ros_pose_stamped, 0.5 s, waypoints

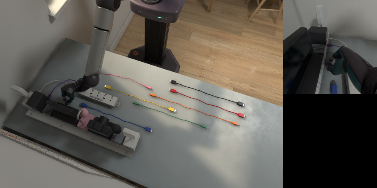R 742 -218 834, 54 -11 -84, -20 -98 0, 0, tips 13 37 124, 16 58 126, 6 45 62, -10 43 55, -22 42 51. Base. Camera 969 316 1797, -39 -17 -90, -37 93 -1
pose: {position: {x: 0.7416, y: -0.2182, z: 0.8339}, orientation: {x: 0.953, y: -0.094, z: 0.285, w: 0.030}}
gripper: {position: 0.0000}
thumb: {thumb_x: 0.0126, thumb_y: 0.0367, thumb_z: 0.1244}
index: {index_x: 0.0157, index_y: 0.0578, index_z: 0.1262}
middle: {middle_x: 0.0062, middle_y: 0.0449, middle_z: 0.0623}
ring: {ring_x: -0.0101, ring_y: 0.0434, ring_z: 0.0555}
little: {little_x: -0.0220, little_y: 0.0422, little_z: 0.0507}
base: {forward: 0.0000, left: 0.0000, turn_left: 0.000}

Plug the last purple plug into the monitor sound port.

pose: {position: {x: 0.7555, y: -0.2171, z: 0.8337}, orientation: {x: 0.954, y: -0.090, z: 0.286, w: 0.026}}
thumb: {thumb_x: 0.0177, thumb_y: 0.0660, thumb_z: 0.1119}
index: {index_x: 0.0216, index_y: 0.0272, index_z: 0.1113}
middle: {middle_x: 0.0062, middle_y: 0.0447, middle_z: 0.0630}
ring: {ring_x: -0.0104, ring_y: 0.0429, ring_z: 0.0557}
little: {little_x: -0.0216, little_y: 0.0419, little_z: 0.0509}
base: {forward: 0.0001, left: 0.0000, turn_left: 0.000}
